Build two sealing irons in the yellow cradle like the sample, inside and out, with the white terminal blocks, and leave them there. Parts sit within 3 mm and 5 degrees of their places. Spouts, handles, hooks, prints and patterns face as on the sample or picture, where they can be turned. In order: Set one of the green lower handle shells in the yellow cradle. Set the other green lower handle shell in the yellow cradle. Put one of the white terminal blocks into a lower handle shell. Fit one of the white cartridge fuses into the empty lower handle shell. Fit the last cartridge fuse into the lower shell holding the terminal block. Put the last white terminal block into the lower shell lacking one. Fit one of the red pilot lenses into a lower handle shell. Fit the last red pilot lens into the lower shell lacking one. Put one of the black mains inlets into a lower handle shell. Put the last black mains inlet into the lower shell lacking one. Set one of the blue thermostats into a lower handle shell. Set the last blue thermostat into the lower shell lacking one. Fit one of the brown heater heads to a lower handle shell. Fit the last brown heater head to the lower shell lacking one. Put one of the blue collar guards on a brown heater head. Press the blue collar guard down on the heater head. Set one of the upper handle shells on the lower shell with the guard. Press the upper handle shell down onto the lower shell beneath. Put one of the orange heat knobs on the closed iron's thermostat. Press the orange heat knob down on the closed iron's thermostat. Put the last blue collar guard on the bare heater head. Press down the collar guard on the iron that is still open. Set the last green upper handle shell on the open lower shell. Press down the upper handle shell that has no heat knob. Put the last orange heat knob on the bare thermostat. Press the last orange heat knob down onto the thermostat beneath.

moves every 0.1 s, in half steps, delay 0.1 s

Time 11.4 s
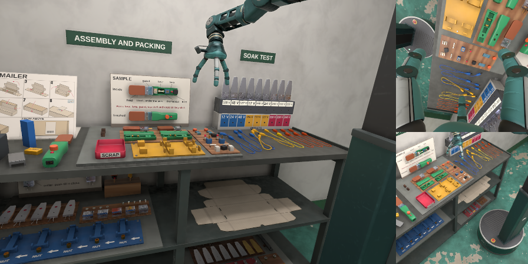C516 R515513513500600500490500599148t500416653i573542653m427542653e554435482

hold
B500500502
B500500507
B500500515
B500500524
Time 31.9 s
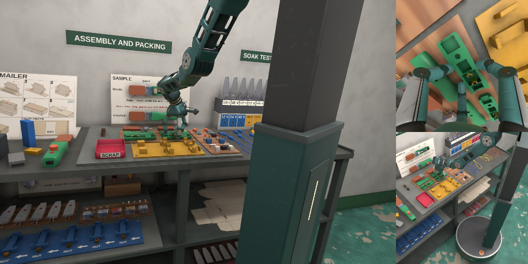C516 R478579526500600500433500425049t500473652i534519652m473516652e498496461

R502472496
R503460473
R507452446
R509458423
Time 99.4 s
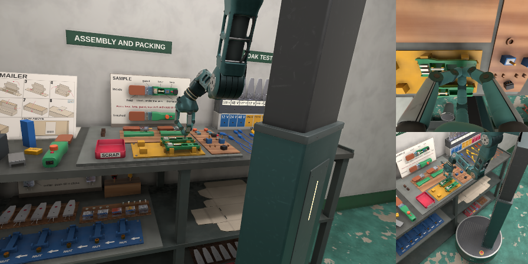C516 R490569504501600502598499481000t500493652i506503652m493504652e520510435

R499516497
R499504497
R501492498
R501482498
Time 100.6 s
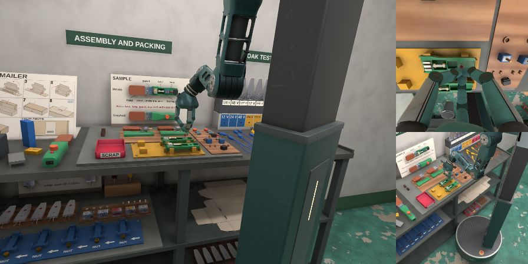C516 R490565504502600501598498481000t500493653i506503653m494504652e521510435

R527498519500510500500t500496499i502501498m498501498
R551496538499516502500t500490500i509505500m491505500
R572496554499522502500i509505501m491505501
R585498565500524500500i507504501
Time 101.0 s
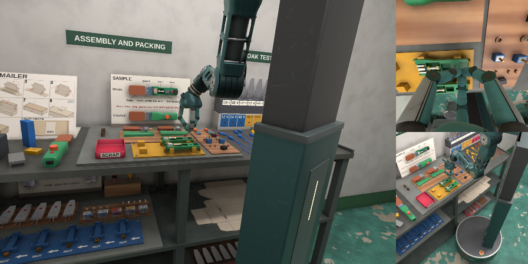C516 R498564509501600501596499472009t500486652i510506652m489506651e522509439

R590500567500524500500
R592502568500524500500m499500500
R589506565500522500500
R577516557500518500500m501500500
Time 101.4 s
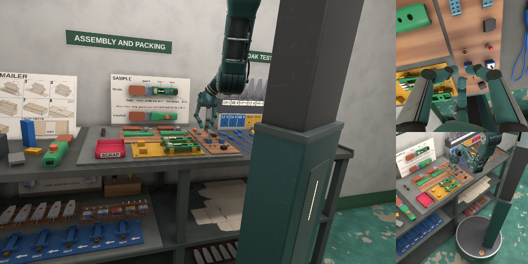C516 R515565521500600500591500458019t500483652i515509653m484509653e526506448

R564524547502514501500
R540528529502508501500
R517524512501504498500
R504516502
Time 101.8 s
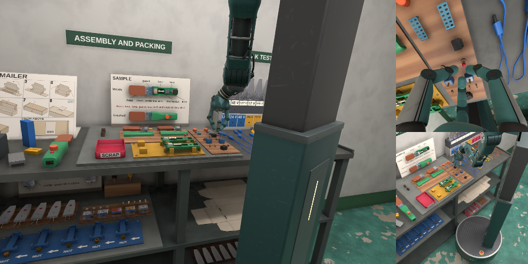C516 R528569531499600500586501448019t500483652i515509653m485509653e532502458

hold
hold
hold
R500512500
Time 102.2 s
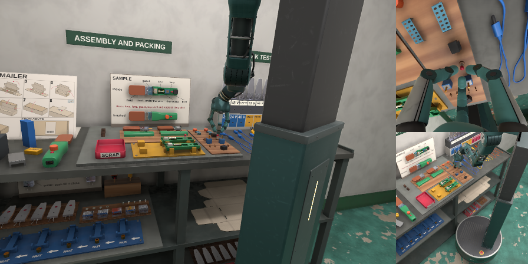C516 R529571532500600500585500448018t500483652i515509653m485509653e532501458

R499524502
R497528501
R498526499
R501516498
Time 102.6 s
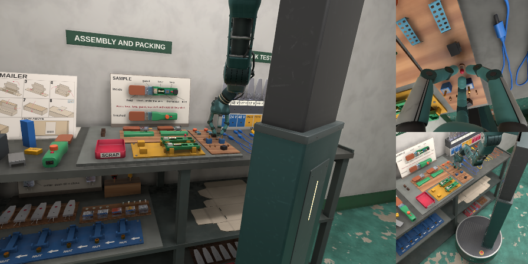C516 R529575532500600500585500448018t500483652i515509653m485509653e532501460

R501506498
R500500500
hold
Rt500503500i497498500m503498500
Rt500505500i495497500m505497500
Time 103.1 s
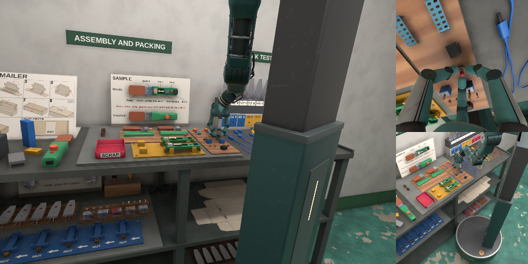C516 R529577532500600500585500448018t500483652i515509653m485509653e532500460

Rt500505500
Rt500505500i495497500m505497500
Rt500505500i495497500m505497500
Rt500501500i498499499m502499499
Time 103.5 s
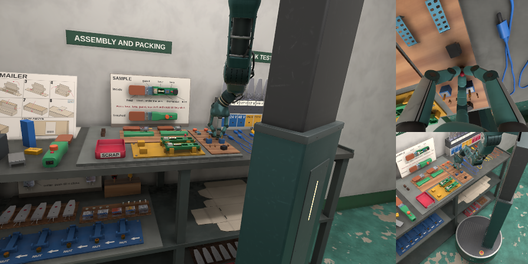C516 R529577532500600500585500448008t500488653i511506653m490506653e532500460

Rt500511494i485491490m515492490
Rt500521486i473484478m527485478
Rt500528480i466480469m534481469
Rt500526481
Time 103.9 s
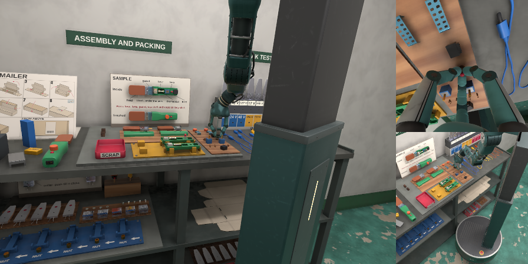C516 R529577532500600500585500448004t500490652i509505652m492505652e532500460

R500498500t500525482m532481471
R500486500
R497472497
R484460477500496500500
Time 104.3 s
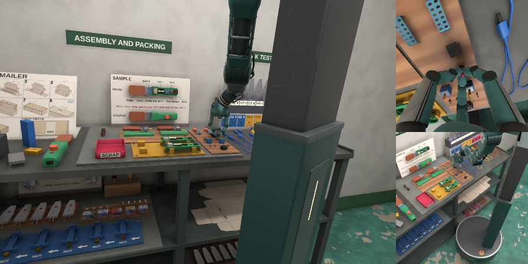C516 R529576532500600500585500448003t500491651i509505652m492505652e532500460

R469456453500494500500
R454458431500492500500
R447466419500490500500
R443474413499486502500
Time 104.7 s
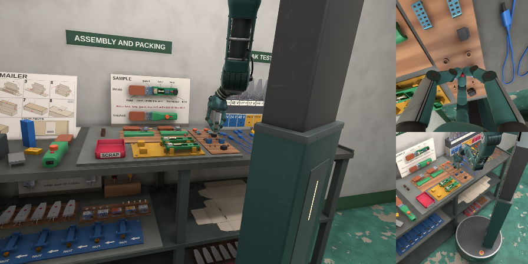C516 R521566521500600501588500452003t500491651i509505652m492505652e527507445

R441480412497484501500
R443486413498482499500
R442492415500482500500
R443498413499478502500
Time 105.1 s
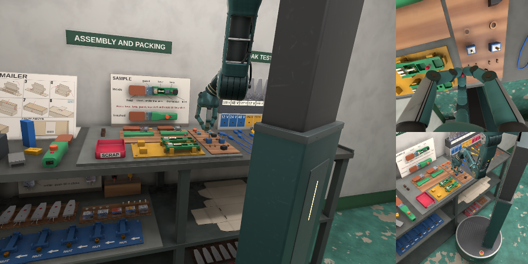C516 R511563505500600500592500461003t500491651i509505652m492505652e525510432

R446504416499478502500
R453516428497478501500
R465524447498482499500
R480528471
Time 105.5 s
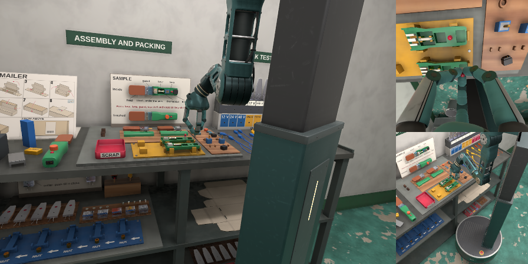C516 R499564486500600500597500478003t500491651i509505652m492505652e524511416

R493524490
R499514502499500502500
R499506502
hold
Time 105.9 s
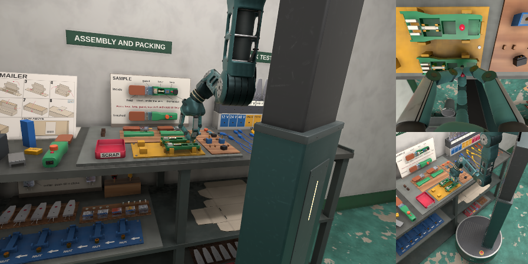C516 R497568484500600500598500480003t500491651i509505652m492505652e525511415

Rt500524484i466481469m533482471
hold
R498504499501500494500m533483471
R498508499503500488500
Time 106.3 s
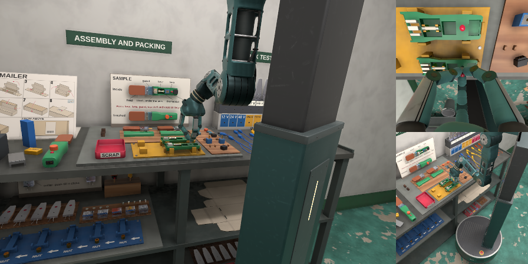C516 R497569484502600500598498480003t500491651i509505652m492505652e525511415

R498508499502500490500i466481468m533483471
R498508499m533483471
R500510500m533483471
R500510500i466481469m533483471
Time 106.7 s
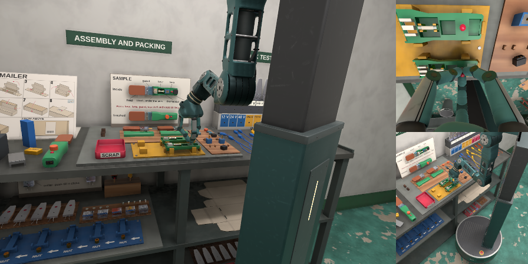C516 R496570484506600501598494480003t500491651i509505652m492505652e525511415

R500506500i466481469m533483471
Ri466481469m533483471
Rm533483471
Rm533483471
Rt500519488i473485478m526486480
Rt500507496i490494494m510495494
Rt500499500i501500500m499500500
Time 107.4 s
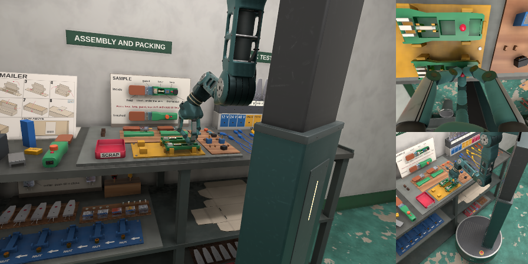C516 R497571484506600501598494480003t500491651i509505652m492505652e525511415

Rt500499500
Rt500499500i501501500m499501500
Rt500498499i501501499m499501499
Rt500497499i502501499m497502499
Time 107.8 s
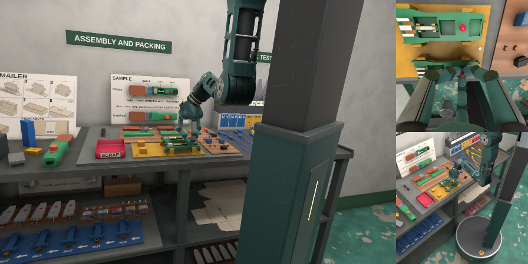C516 R497571484506600501598494480008t500488652i511506653m490506652e525511415

Ri502501500
R500498500t500499500i502501500
R500488500t500499501m498501501
R500478500t500498501i501501500
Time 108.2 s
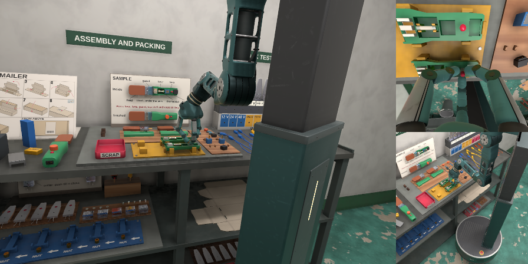C516 R497571484506600501598494480013t500486651i513508652m487507651e525511415

R500476500t500498501
R500478500
hold
R500496500
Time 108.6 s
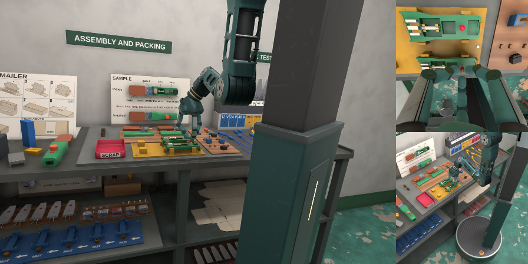C516 R497566484506600501598494480016t500484652i514508652m486508652e525511415

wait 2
Rt500504500i497498500m504498500
hold
Rt500504500i496498500m504498500
Rt500504500i496498500m504498500
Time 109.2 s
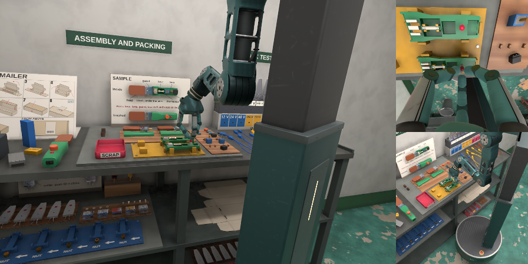C516 R497566484506600501598494480009t500488652i511506652m489506652e525511415

Rt500504500i496498500m504498500
Rt500504500i496498500m504498500
Rt500504500i496498500m504497500
Rt500504500i496498500
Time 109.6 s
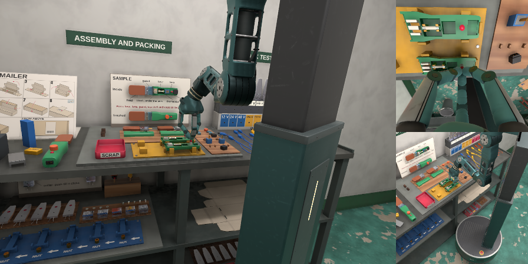C516 R497566484506600501598494480001t500492653i508504653m493504653e525511415

R502500501t500503499i496498498m505497498
R502504501t500505497i494496496m507496496
R502508501
R502512501t500505498
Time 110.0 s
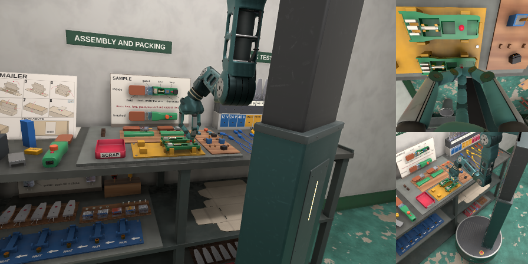C516 R497567484506600501598494480000t500492653i507504653m493504653e525511415

R500514500i494497497
R500518500
R500522500t500507497i491495496m509495495
R500524500
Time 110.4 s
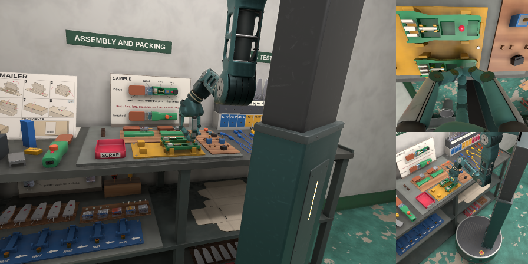C516 R497569484505600501598495480000t500493652i507504653m494503653e525511415

R500526500
hold
R503520499
R501510498
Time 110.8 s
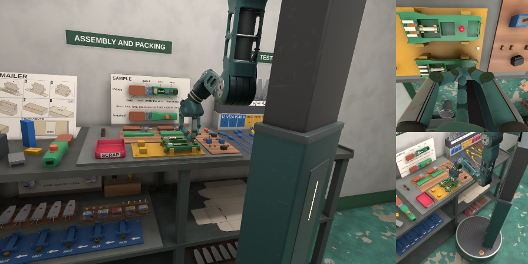C516 R497569484505600502598495480000t500494652i506503653m494504653e525511416

R501498498
R501486498
R500480500i492495495
R500482500t500507496i491495494m510494494
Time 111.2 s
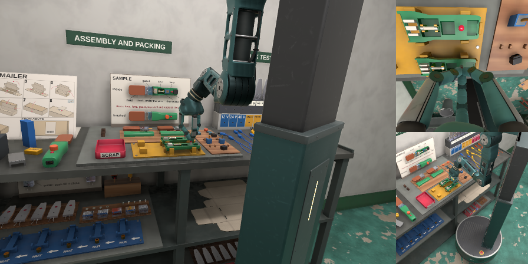C516 R497567484506600501598494480000t500493653i506504653m494504653e525512415

R501488498t500508496i490494494m511494494
Rt500509495i489493493m512493493
Rt500510495i488493492m513492492
Rt500511494i486492491m514492491
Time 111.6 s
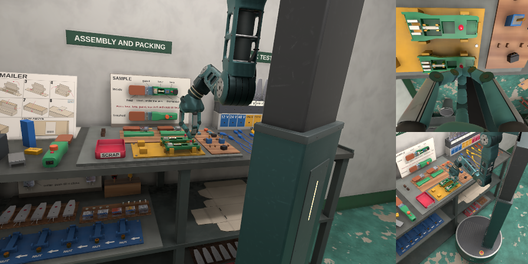C516 R497565484506600501598494480000t500493653i506504653m494504653e525511415

Rm515491490
R503500508500502500500t500508495i488493492m512493492
R509498519502506501500t500496498i500500497m500500497
R519496540501514503500t500483499i514508499m486508499
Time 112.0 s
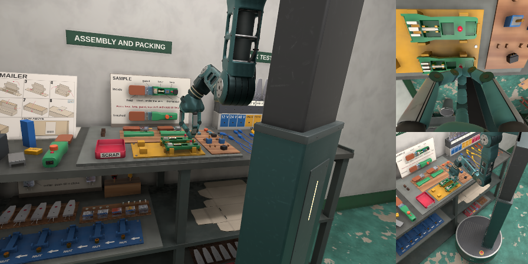C516 R497565485506600501598494479000t500493652i506504653m494504653e525511416

R533496563501522503500t500479500i518511500m482511500
R541498584501528503500t500484501
R546500593501530503500
R547502596501528503500t500499500i503502500m497502500
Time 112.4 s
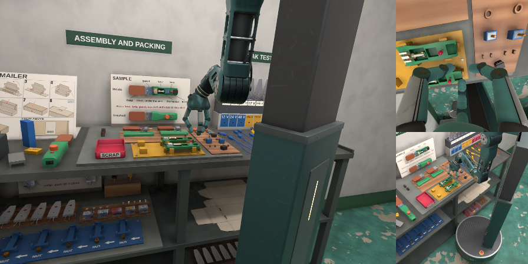C516 R504564499504600501593497463037t500472652i523513652m477513652e523511424

R547502596501524503500
R547504596502522501500
R547506596502522501500
R547510596501520503500
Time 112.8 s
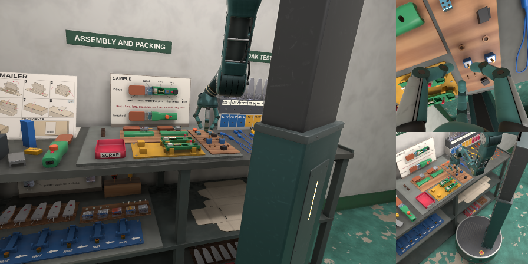C516 R515565522502600500584499445040t500472652i524514652m476514652e526507446

R547514596501518503500
R544518588501516503500
R537524574500514500500
R525528551500508500500
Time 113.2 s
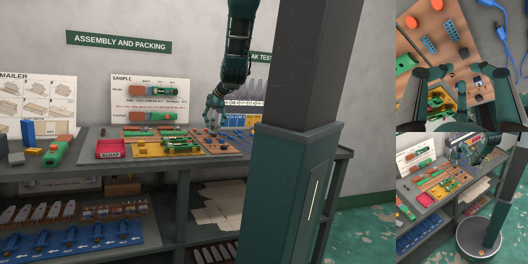C516 R525569540500600500576500436040t500472652i524514652m476514652e530497465

R513526525502504501500
R506520507
R500510500
hold
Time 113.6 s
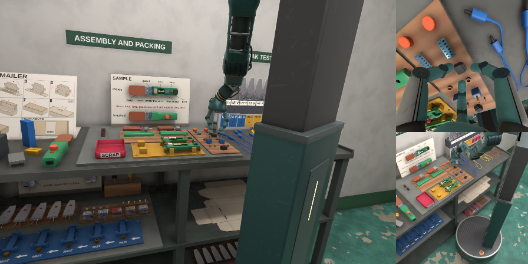C516 R526573544500600500575500434040t500472652i524514652m476514652e531493471

hold
hold
R500510500
R500520500
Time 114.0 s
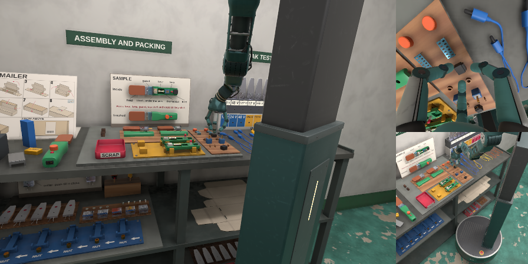C516 R526573544500600500575500434040t500472652i524514652m476514652e531494470

R500524500
R500522500
R500512500
hold
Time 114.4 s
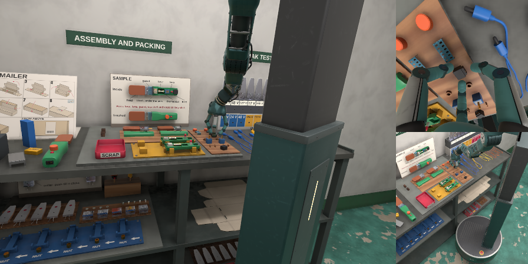C516 R526578544500600500575500434040t500472652i524514652m476514652e532491474

hold
Rt500508500i491495500m507496500
Ri492496501
Ri492495501
Rt500503501i493496500m503498500
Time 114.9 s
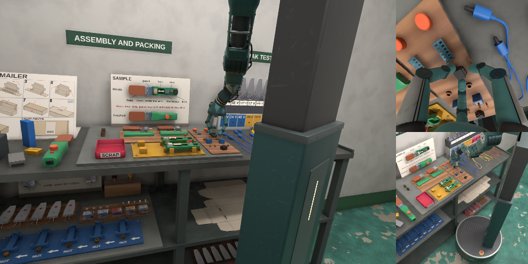C516 R526578544500600500575500434029t500478652i519511653m480512652e532491474

Rt500504500m505497499
Rt500505500m507496499
Rt500506499m509495498
Rt500507498i497498499m510494497
Rt500507496i496498498m511493495
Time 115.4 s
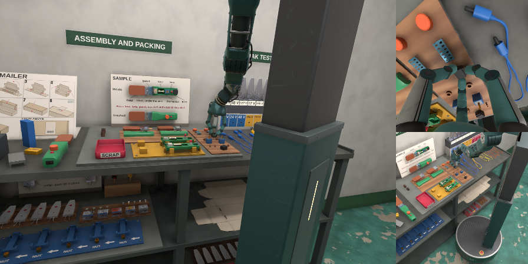C516 R526578544500600500575501434021t500480654i513508653m482511654e532491474

Rt500507494i495497497m512493493
hold
hold
R498486499t500502501i499500500m501499499
R495472496t500503502m502499499
